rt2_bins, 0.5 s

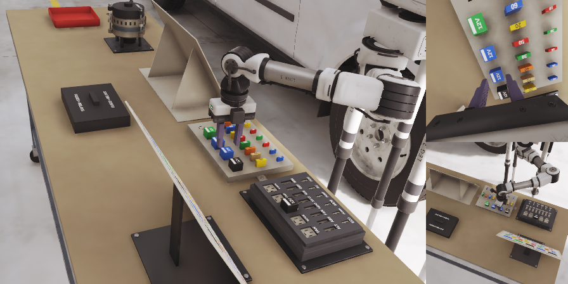R 696 -9 52, 0 0 -100, -99 10 0, 38. Base. Camera 1222 896 687, -40 -75 -52, -90 42 9

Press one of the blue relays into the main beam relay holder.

0 128 127 119 129 129 144 167 128 128 128
